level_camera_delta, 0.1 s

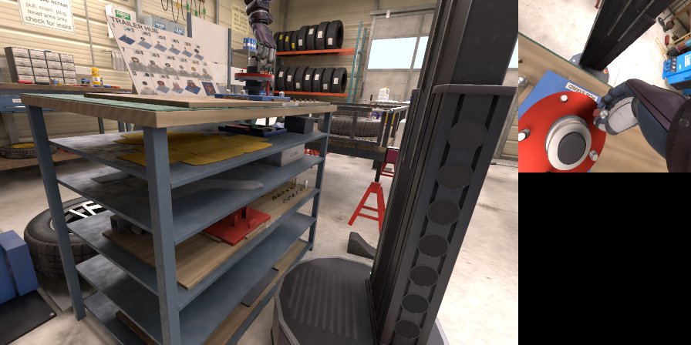R 2 -92 874, -26 93 27, 65 38 -66, 15, tips 13 26 104, 20 52 104, 5 55 105, -8 34 52, -18 33 47. Base. Camera 891, 2 30 95, 100 -5 0

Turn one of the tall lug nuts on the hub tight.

R499500499500562501486t501513496i499495499m500492497r500500498l501500498 B500500500
